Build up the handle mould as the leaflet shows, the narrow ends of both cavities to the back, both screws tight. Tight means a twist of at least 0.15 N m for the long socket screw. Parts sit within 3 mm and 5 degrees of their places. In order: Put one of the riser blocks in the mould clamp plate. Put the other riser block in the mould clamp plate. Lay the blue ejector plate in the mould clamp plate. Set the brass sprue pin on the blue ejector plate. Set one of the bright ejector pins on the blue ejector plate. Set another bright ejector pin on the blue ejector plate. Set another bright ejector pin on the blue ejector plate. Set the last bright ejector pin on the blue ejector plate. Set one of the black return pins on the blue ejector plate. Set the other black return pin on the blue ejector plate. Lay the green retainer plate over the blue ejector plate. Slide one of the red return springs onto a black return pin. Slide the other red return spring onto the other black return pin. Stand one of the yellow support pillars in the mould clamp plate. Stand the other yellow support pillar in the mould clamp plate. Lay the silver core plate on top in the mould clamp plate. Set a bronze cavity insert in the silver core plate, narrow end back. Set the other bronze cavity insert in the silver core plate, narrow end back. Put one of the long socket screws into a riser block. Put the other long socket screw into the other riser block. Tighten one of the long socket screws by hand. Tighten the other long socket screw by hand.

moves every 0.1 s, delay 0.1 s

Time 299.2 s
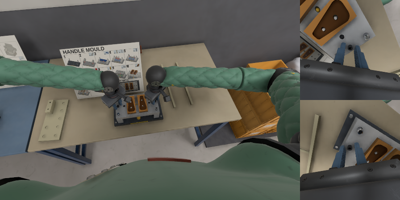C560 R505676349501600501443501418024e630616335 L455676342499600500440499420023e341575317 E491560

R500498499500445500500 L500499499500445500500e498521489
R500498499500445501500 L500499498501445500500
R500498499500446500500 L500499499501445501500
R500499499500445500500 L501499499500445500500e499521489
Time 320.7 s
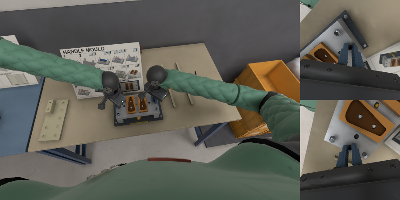C560 R505676349500600500422500562011e627635320 L455676342499600500424500565011e349557327 E491560

hold
hold
R500499499500500500500
R499498499
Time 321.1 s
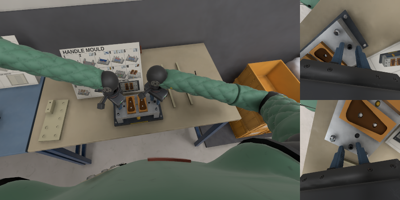C560 R505676349500600500422500563031e627635320 L455676342500600500424500565030e348556327 E491560

R499492499 L500493499
R500484499e498494509 L500484499
R501470499 L500470498
R503459498500499500500e501478521 L498459496500499501500
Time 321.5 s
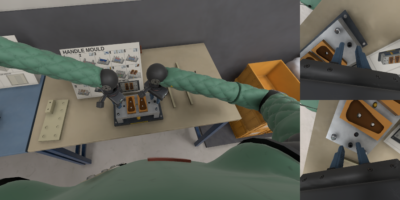C560 R505672349500600500422500563031e627634321 L455672342500600500424500565030e348554327 E491560

R512454495500495500500e512465524 L490454492500495501500
R524460492500490500500e523464513 L480460486500490500500
R534469489500486500500e533468499 L471470479500486500500
R538478488500483500500 L466479476500484500500
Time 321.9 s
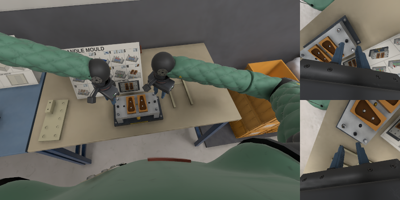C560 R512655347500600500416500555031e633622327 L449655338499600500418499557030e341544320 E491560

R537486489500484499500 L467486478500484500500
R532489491500486499500 L472489481500486500500
R523492494499490500500 L481493487500491500500
R514495496499494500500 L488496492500494501500e491497488
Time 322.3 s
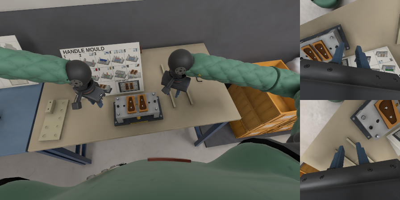C560 R525650344500600500407500537031e648611323 L438649331499600500409499541030e327542304 E491560

R506498499 L494498497e499497498
hold
R501499499
hold
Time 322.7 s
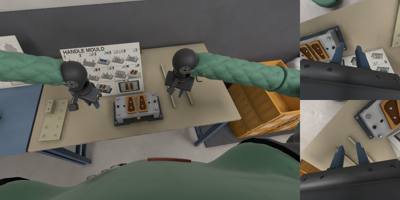C560 R529649343500600500405500532031e651608320 L434649329499600500407499536030e324541300 E491560

hold
hold
L500499498
R500498499
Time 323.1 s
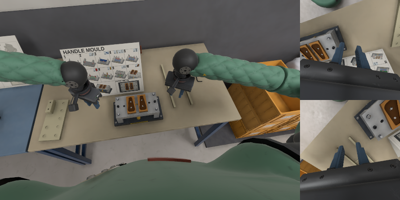C560 R529649343500600500405500532031e652608320 L434649329499600500407499536030e324541300 E491560

hold
hold
hold
hold
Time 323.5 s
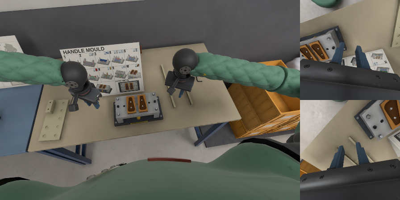C560 R529649343500600500405501532031e652608320 L434649329499600500407499536030e324541300 E491560

hold
hold
hold
hold
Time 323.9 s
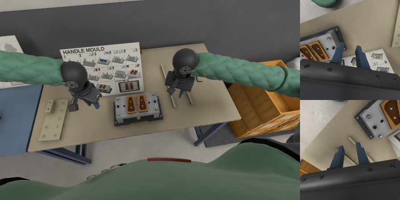C560 R529649343500600500405500532031e652608320 L434649329499600500407499536030e324541300 E491560

done
